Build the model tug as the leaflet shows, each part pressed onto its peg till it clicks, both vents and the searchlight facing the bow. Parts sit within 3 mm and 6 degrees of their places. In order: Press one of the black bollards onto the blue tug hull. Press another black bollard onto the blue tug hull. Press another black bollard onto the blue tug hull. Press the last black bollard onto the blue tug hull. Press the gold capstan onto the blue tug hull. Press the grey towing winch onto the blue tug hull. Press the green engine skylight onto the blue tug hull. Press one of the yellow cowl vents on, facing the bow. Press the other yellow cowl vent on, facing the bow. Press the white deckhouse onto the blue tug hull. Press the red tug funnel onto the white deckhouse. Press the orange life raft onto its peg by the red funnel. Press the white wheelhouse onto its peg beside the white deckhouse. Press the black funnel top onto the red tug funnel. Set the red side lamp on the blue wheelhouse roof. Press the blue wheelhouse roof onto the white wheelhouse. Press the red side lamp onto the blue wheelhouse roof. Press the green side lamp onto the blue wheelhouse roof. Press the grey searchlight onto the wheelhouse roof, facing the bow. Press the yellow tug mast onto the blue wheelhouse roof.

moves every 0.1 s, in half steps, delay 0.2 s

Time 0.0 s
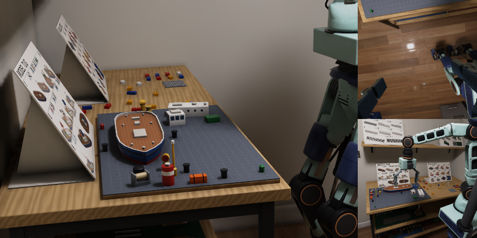C516 R591537621500600500475500597138e621446700

hold
B502502499
B507506498
B513512496
B520518494
B526523492
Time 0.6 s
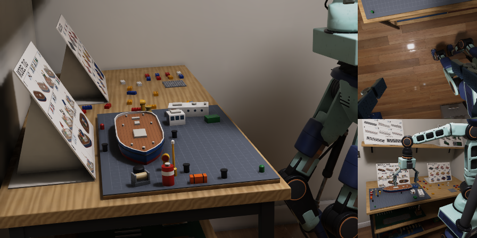C516 R590537619500600500476500597138e621446699

B531528490
B534531489
B536533488
B538534487
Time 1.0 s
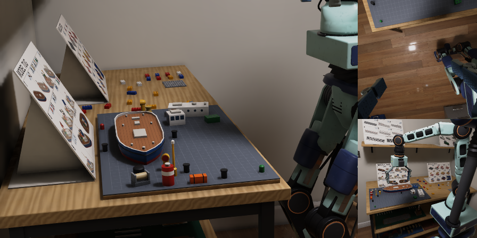C516 R578537607500600500478500598138e612446688

B539535487
B539534488
B537532489
B534530489
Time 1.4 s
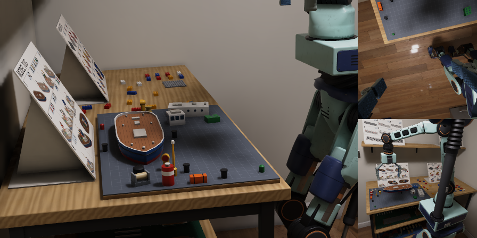C516 R564537593500600500481500598138e599446670

B528526491
B524522492
B518516494
B512511496
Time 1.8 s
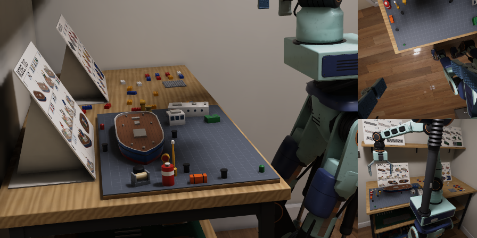C516 R548537578500600500485500599138e586446655

hold
hold
hold
hold
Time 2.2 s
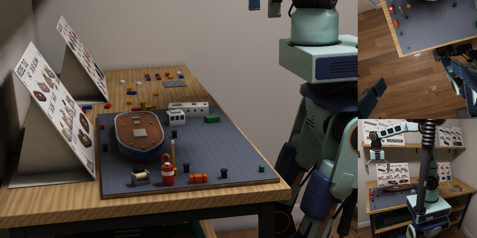C516 R542537573500600500486500599138e581446649

hold
hold
hold
R490516492500496500460
R480536484500492500460
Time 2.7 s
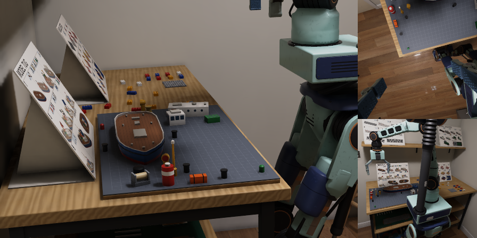C516 R543537573500600500486500599138e581446650

R473562477500490500460
R470580476500488500460
R470588474500486500460
R470588474498486500460
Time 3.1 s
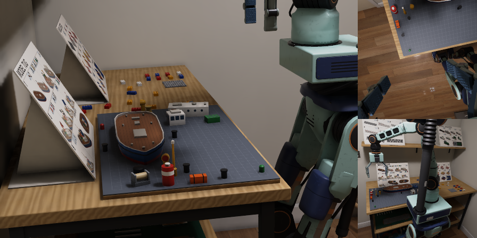C516 R540543571500600500482500598124e578447644

R468590474498488500460
R468590476498488502460
R470590476498488502468
R472588475498488500500
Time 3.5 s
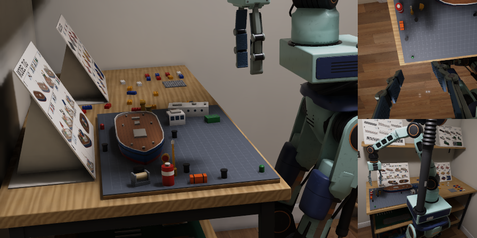C516 R532564565500600501471500596060e569453633

R470590476498488500500
R470590476498488502500
R471590478500488502500
R473588477498488500500
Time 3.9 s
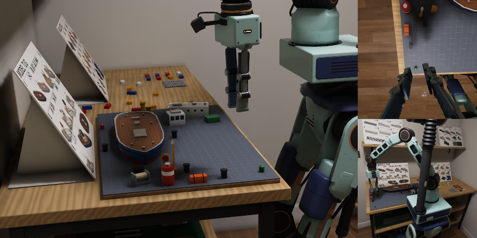C516 R526584560500600500463500593028e560462622

R475580481498490500500
R480568484498492502500
R487548488498494502500
R494532493
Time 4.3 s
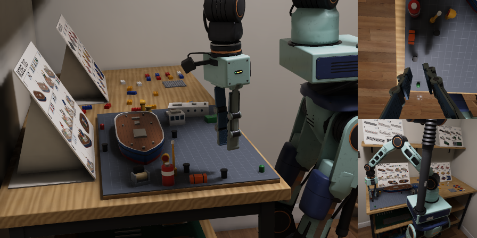C516 R520603555500600501455500589028e552475612

R498514498
R500504500
hold
R500500500
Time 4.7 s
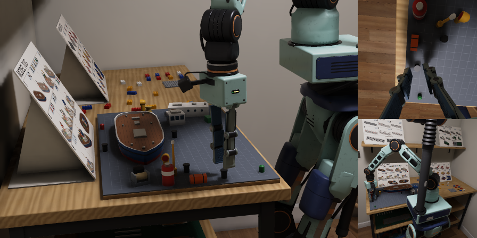C516 R518611554500600500453499588028e549480609

R500502500
R500512500
R500522500
R500524498
R500518500
